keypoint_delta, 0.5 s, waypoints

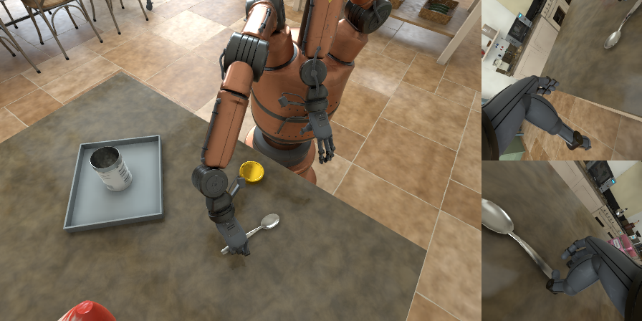R 19 718 242, 1 100 0, 54 -1 -84, 15, tips 14 20 90, 14 59 91, 5 36 62, -9 34 55. L 239 622 505, 0 100 0, -40 0 92, 81, tips 13 19 99, 18 -97 100, 3 -97 100, -10 -98 98. Camera 744, 3 81 58, 100 -4 0

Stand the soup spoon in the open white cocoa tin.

R502538503496499504502499497t500499500i500501500m500500500r500500500 L500500500t500500500i500499499m500500500r500500499
